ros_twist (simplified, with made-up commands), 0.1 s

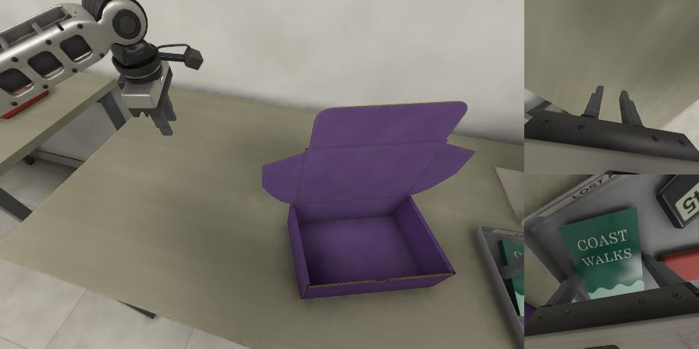R 260 -546 20, 0 0 -100, -38 -93 0, 110. L 523 195 201, 17 0 -99, -99 0 -17, 30. Base. Head 0 50. Camera 117 0 516, 65 0 -76, 0 -100 0

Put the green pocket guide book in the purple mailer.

right_twist: {linear: {x: 0.001, y: -0.003, z: 0.000}, angular: {x: 0.00, y: 0.00, z: 0.00}}
right_gripper: {position: 0.110}
left_twist: {linear: {x: 0.000, y: 0.000, z: 0.000}, angular: {x: 0.00, y: 0.00, z: 0.00}}
left_gripper: {position: 0.030}
cmd_vel: {linear: {x: 0.000, y: 0.000}, angular: {z: 0.00}}
head: {pan: 0.00, tilt: 0.00}
